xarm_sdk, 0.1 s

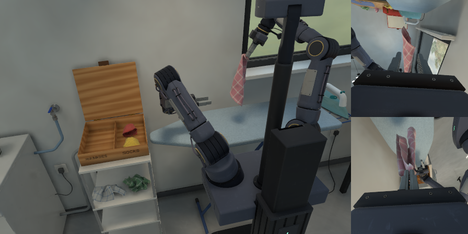R 469 -124 1311, 12 45 -88, -97 26 0, 2. L 470 94 1080, 3 -100 -4, 100 3 0, 40. Base. Camera -699 456 1745, 84 -13 -53, -19 -98 -7
right.set_servo_cartesian([469.2, -124.0, 1310.5, 179.8, 28.0, -105.0])
right.set_gripper_position(12)
left.set_servo_cartesian([469.8, 93.6, 1079.8, -177.3, 87.9, 94.7])
left.set_gripper_position(311)
base.move(0.0, 0.0, 0.0)

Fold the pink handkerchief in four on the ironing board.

right.set_servo_cartesian([469.2, -123.9, 1310.6, 179.8, 28.0, -105.0])
right.set_gripper_position(0)
left.set_servo_cartesian([469.8, 93.6, 1079.8, -176.6, 87.9, 95.4])
base.move(-0.1, -0.2, 0.0)
